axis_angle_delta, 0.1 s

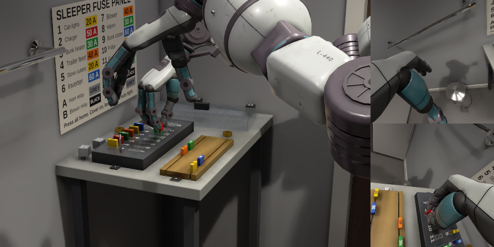R 685 -390 917, 2 1 -100, 84 54 2, 2, tips 21 46 152, 33 69 154, 9 69 154. L 681 5 1100, 0 0 -100, -100 0 0, 119, tips 21 13 152, 30 -130 154, 6 -130 154. Base. Camera 625 1117 1408, 0 -95 -31, -100 1 -1

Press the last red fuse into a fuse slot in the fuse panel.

right position: 0.5 -2.2 -0.1; rotation: 0.01 0.01 1.00 10.0; gripper: 0.0; thumb: 0.3 2.3 -0.9; index: -0.2 -1.2 -0.5; middle: -0.1 -1.1 -0.6
left position: 0.0 0.0 0.0
